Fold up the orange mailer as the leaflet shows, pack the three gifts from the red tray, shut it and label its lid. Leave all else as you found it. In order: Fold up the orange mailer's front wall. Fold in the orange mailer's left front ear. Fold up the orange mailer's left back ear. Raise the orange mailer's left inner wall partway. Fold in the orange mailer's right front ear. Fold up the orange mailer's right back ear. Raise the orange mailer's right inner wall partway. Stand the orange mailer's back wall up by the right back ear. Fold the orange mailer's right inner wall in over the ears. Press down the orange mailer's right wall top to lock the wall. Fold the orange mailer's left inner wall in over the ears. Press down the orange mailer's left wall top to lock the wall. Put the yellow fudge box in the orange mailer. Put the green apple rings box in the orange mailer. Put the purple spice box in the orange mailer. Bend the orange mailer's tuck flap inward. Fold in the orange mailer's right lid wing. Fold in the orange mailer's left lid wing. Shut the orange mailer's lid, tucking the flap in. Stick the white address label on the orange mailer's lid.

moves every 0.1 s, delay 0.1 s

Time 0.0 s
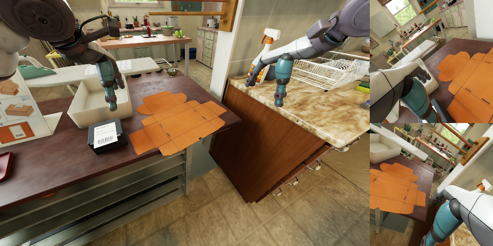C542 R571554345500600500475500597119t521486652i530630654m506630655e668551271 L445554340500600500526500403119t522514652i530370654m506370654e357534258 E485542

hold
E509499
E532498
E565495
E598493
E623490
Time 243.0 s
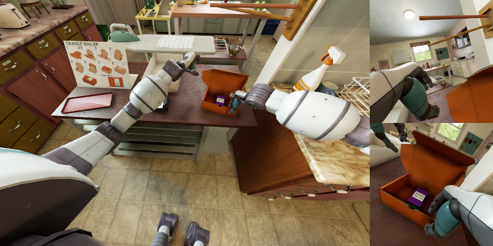C555 R574642371484599505530500595028t522534653i530582655m506583654e650568258 L523614436549575544486557419054t521479653i530405655m506404654e417623311 E518555

R497501497t500504500i500494500m500496500
R497501498501502500500t500504500i500494500m500495500
R498501498500502500500t500504500i500494500m500495500
R499501498t500504500i500494500m500495500
R499500499500501500500t499504500i500494500m500495500
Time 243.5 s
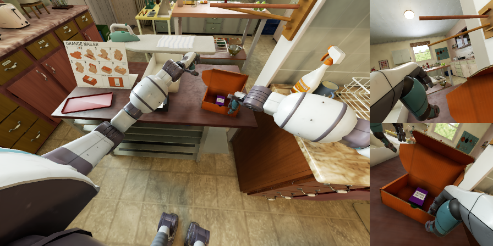C555 R573643370484598506535500594013t522540653i529572655m506575654e650570258 L523614436550575544486557419054t521479653i530405655m506404654e417623311 E518555

Rt499504500i500494499m500495500
Rt500504500i500499499m500495500
Rt500505500m500495500
Rt500501500i500499500m499500500
Rt501510497i500492498m500498499
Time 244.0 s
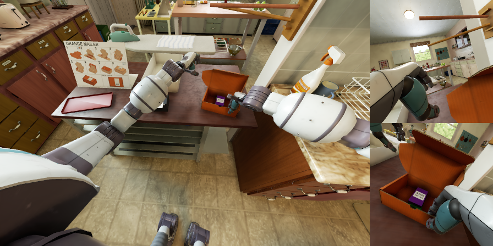C555 R573643370484598506535500594002t521545653i530567654m506568654e650570258 L523614436549575544486557419054t521479653i530405655m506404654e417623311 E518555

Rt502520492i500485494m500495496
Rt503527488i499481491m501492495
hold
Rt503526489i499481492m500493497
hold
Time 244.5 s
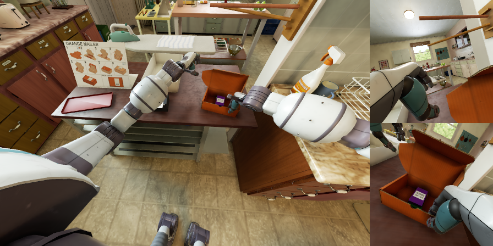C555 R573643370484598506535500594000t521548652i528565654m506566653e650570258 L523614436549575544486557419054t521479653i530405655m506404654e417623311 E518555

R500499499
R499499499
hold
hold
hold
R500505500 L507499496500501499500
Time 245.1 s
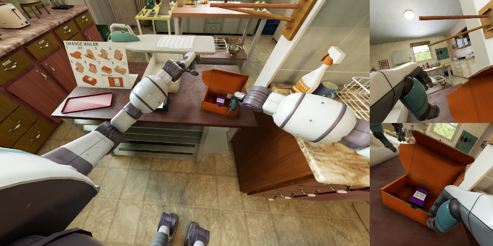C555 R572643370484598506535500594000t520548652i526565654m505566653e650570258 L523614436549575544486557419054t521479653i530405655m506404654e417623311 E518555

R500510500 L515499493500503499500
R500510499 L518500491499504499500
L516500492498504499500
L513501491496505498500
L510502489492507496500
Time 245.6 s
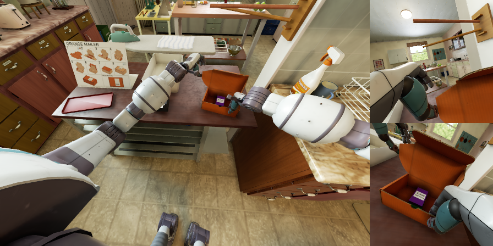C555 R573643370484598507535499594000t520548652i526565654m505566653e650571259 L530614432553575540483556419054t519479653i530405655m506404654e419623312 E518555

L507502488489507494500t504501501
L505502489487507494500
L506503490485507495500t506502501
L506502493485506496500t507502501
L506503494484506496500
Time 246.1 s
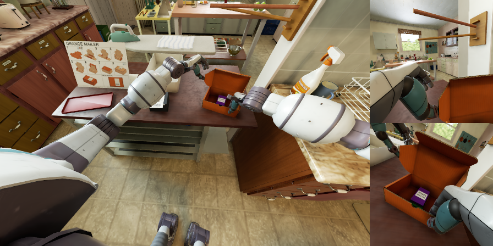C555 R573643370484598507536499593000t520548652i526565654m505565653e650571259 L534615425564575516476539411055t519480653i530405655m506404654e413617316 E518555

L505502495485506497500t505501500
L502501497490504498500e498490508
hold
hold
hold
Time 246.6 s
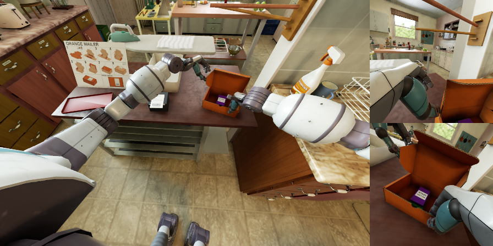C555 R573643370484598507536499593000t520548652i526565654m505565653e650571258 L536616422567574498471524407054t523479653i530405655m506404654e412611321 E518555

R500511499 L508501503499503500500t501502500
R500512499 L515502504498507500500
R500513499 L516504501495507498500t501501500
L513505498491506497500t501500500
L511505495487505496500
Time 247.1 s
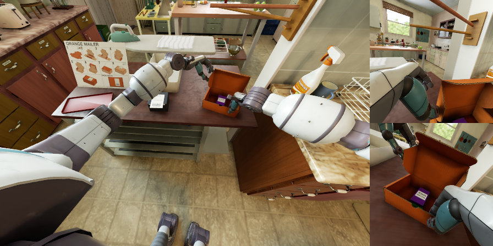C555 R573643370484598507536499593000t520548652i526565654m505565653e650571258 L541617421568572488463520409056t522481653i530405655m506404654e416609324 E518555

L511504493486504496500t501500500
L512505494488503496500
L515504495491502497500
L517504496493501497500t501500501
L517503496494500498500
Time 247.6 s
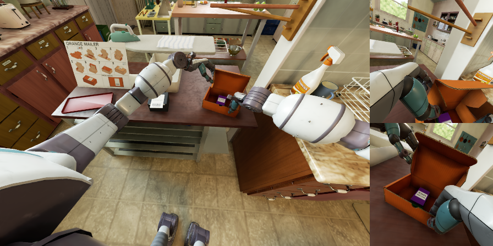C555 R573643370484598507536499593000t520548652i526565654m505565653e650571258 L547618417572563469458503409055t522480653i530405655m506404654e423610326 E518555

L511502498
Lt501500500
Lt501500500
Lt500500499
L501502501t500499500
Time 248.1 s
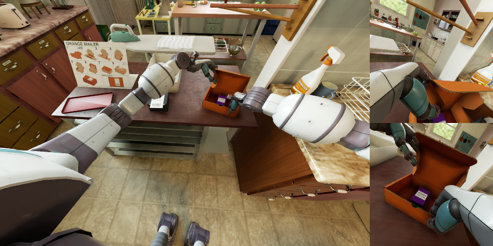C555 R573643370484598507536499593000t520548652i526565654m505565653e650571258 L551618416572560467458500409055t522480654i530405655m506404654e426610326 E518555

L502502500i500504500m500503500
L502501499499499500500i500505500m500504500
L503501498t500501500i500505500m500504500
L503501498i500505500m500504501
L503501498500499500500i500505500m500504501
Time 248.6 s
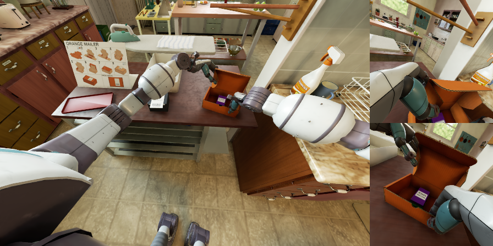C555 R573643370484598507536499593000t520548652i526565654m505565653e650571258 L552618415573560467459500409049t521479653i530410655m506408654e426611326 E518555

L503501498i500505500m500505500
L504501499i500505500m500506500
L505501501t501500500i500505500m500506500
L505501501i500499500m500505500
L505501501m500506500
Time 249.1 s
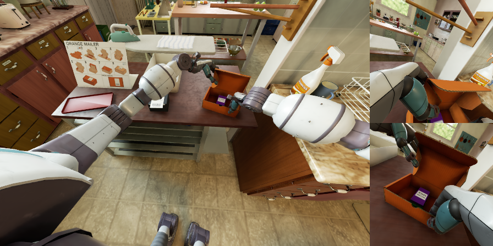C555 R573643370484598507536499593000t520548652i526565654m505565653e650571258 L553618414573560468459500409042t520479653i529417655m506417655e426611326 E518555

L505501501t501494499i500504499m500502499
L505501501t502485498i500510498m500503498
L504501501t502478497i500514497m500504498
L503501502t502481497i500512497m500506498
L503502503t500488498i500511498m500506499
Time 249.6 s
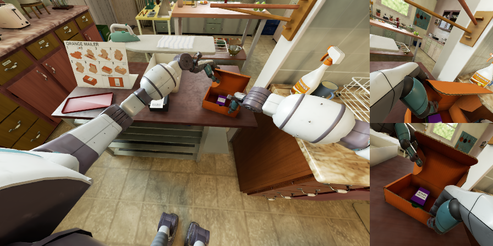C555 R573643370484598507536499593000t520548652i526565654m505565653e650571258 L555618414573560468459500409021t522465652i529425653m506422653e427611326 E518555

L502502504t499500500i500506499m500504500
Lt498503501i500503500m500502501
L501501503t499500500i500503500m500502500
L502501503t499497500m500503500
L502501504t500496499
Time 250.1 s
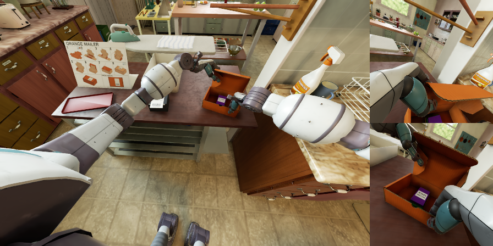C555 R573643370484598507536499593000t520548652i526565654m505565653e650571258 L555618415573560468459500409015t521464652i529430653m506427653e428611327 E518555

Lt500495499i500504499m500502500
Lt500494499i500504499m500503500
Lt500493499i500506499
Lt500492498i500506498m500503499
hold
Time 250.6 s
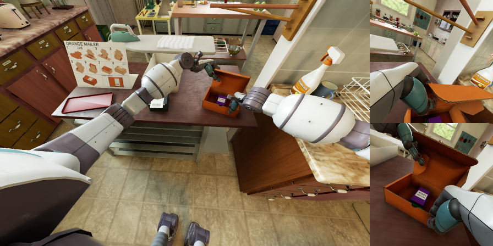C555 R573643370484598507536499593000t520548652i526565654m505565653e650571258 L555617415573560468459500409007t522459652i529434653m506431653e429610327 E518555

Lt499492498i500507498m500505499
hold
L500502502t499492498
Lt499490498i500507498m501504499
L500502502m501505498
Lt499489497
Lt499488497i499508498m500506498
L500502501t499492498i499506498m500504498
L499502500t500498499i500502499m500501499
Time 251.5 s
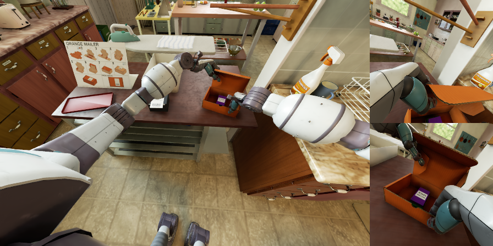C555 R573643370484598507536499593000t520548652i526565654m505565653e650571258 L555618416573560468459500409005t521459653i530436654m506433654e429610327 E518555

Lt500500499i501499500m500499500
L498502500
L498502500t500501500i500499500m500499500e495498500
L497502500i500499499m500499499
L495502501t500502500i500497499m500497499
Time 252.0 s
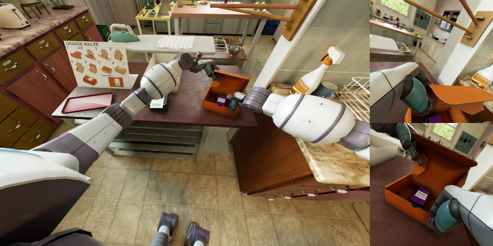C555 R573643370484598507536499593000t520548652i526565654m505565653e650571258 L554618415573560468460500409010t521462652i530433654m506431654e428610327 E518555

L493502502t500506500i500490499m501490499
L491502504t500511500i499482499m501485499
L490502505t500514500i499479499m501482499
L489502505t501516500i499483500m500487501
L490501505t501517499i500490501m499491501
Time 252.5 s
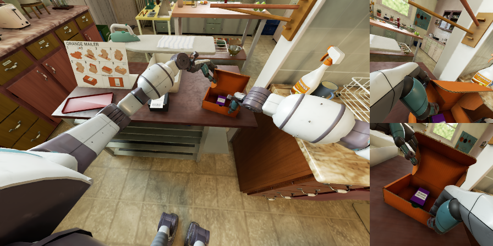C555 R573643370484598507535499594000t520548652i526565654m505565653e650571259 L550618416573560468459500409045t521476653i530411653m507411653e425610326 E518555

L489502505t500509500m499495501
L486502507t500501500i500499501
L482502509t500496501
L477501512t500495500
L476502513t500496500
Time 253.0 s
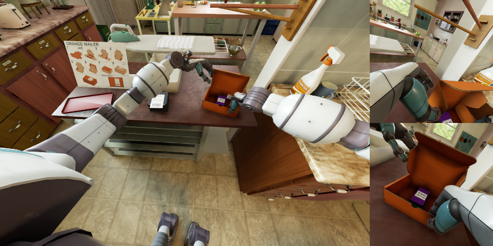C555 R573643370484598507535499594000t520548652i526565654m505565653e650571259 L541618419573560468459500409060t522485653i530404654m506405654e421610325 E518555

L486502508t500497500
L497502503t500497500
Lt500497500
hold
R501501501500500500500
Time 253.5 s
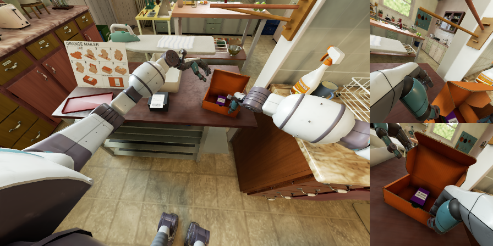C555 R573643370484598507535499594000t520548652i526565654m505565653e650571259 L536618421573560468459500409056t522480653i529404654m506405654e418609325 E518555

hold
hold
hold
hold
R500500500
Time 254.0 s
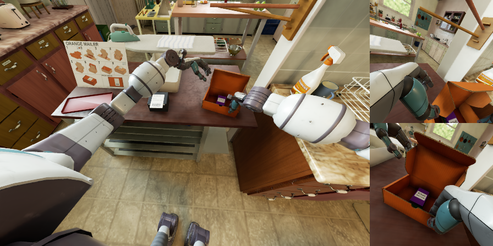C555 R573643370483598507536499593000t520548652i526565654m505566653e650571258 L536618421573560468459500409055t522480653i529404654m506405654e418609325 E518555

hold
hold
hold
Rt503519493i502486494m501495497 L508500523492500500500t500503500i500498500m500497500
Rt501506498i501496498m500499499 L516499544485499501500t500506500i500494500m500493500
Rt500499500i499500500m500501500 L525496545485499502500t500509500i500491500m500491500
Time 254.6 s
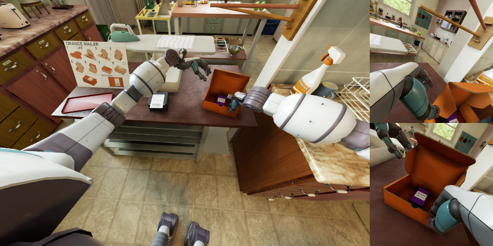C555 R573643370484598507536499593000t520548652i526565654m505566653e650571258 L536618422573560467459499409055t522480653i529404654m506405654e422607327 E518555

Ri499500500 L529498534487499503500t500511500i500490500m500490500
Ri499500500m500501500 L535494516492499502500t500511500i500489500m500490500
Rt500500499i500501500 L540492500496498502500t500508500m500492500
R499505498t500497500i500503500m500503500 L545494486
R499508498499500500500t501492500i501511500m500508500 L548496479e516504499
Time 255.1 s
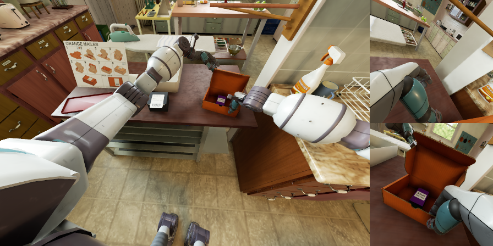C555 R573643370484598507535499593001t520546653i526567655m505567653e650571257 L551615438572552454460477411084t522494653i530390655m506390654e448592339 E518555

R499501498t501489501i502516500m500511501 L549499475500500500500e515505497
R499489500t501489501i503515499m500512501 L545499477e516505497
R499479500500499500500t501489501i503510500m500512501 L528499485
R498476497501499499500t500489500i502508500m501512500 L509501494
R494474495504497498500t500491500i501506501m501509500
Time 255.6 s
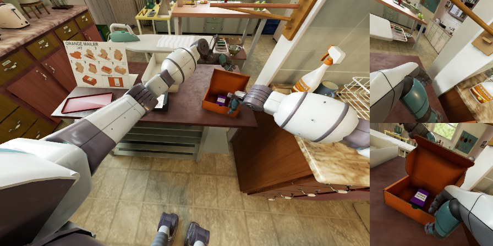C555 R572640369483598506535500594032t521532653i529586654m505583654e650570258 L576613427572552455462476411089t522496653i530388654m506387654e457594338 E518555

R488475492507495496500t500496500e505491495
R485476489510493494500i500502500m500502500e505493494
R483476487512492494500e506497491
R483478487513491494500e506500490
R484478490514490494500e506501489
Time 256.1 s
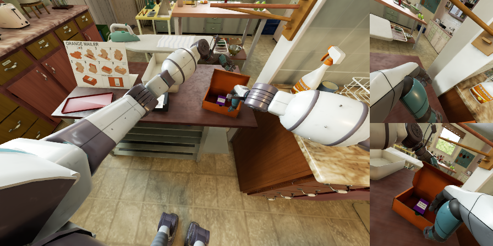C555 R567626365490597520525483595047t521524653i530592655m506592654e653566255 L576613427572552455462476411089t522496653i530388654m506387654e457594338 E518555

R488480496515490496500e505502488
R492481503515490497500
R495482508515489498500
R497483511515489499500
R499485512515489500500
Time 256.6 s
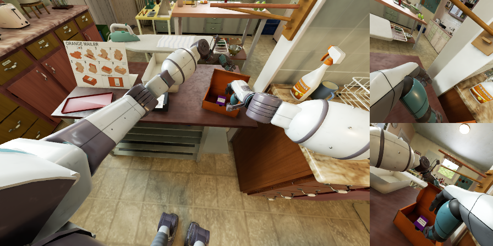C555 R561613365492589545505455589047t521524653i530592655m506592654e656567248 L576613427572552455462476411089t522496653i530388654m506387654e457594338 E518555

R498485512515489500500
R499484513515489500500
R499484513515489500500e501510490
R500485514514490500500
R501486515513491499500
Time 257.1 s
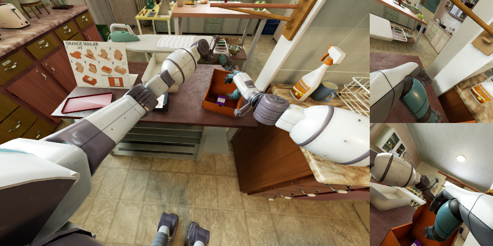C555 R559603373482574565488433573047t521524653i530592655m506592654e657571242 L576613427572552455462476411089t522496653i530388654m506387654e457594338 E518555

R504487519510493500500
R507489523506495500500
R509490527503497500500
R510491527
R507494517e498496509
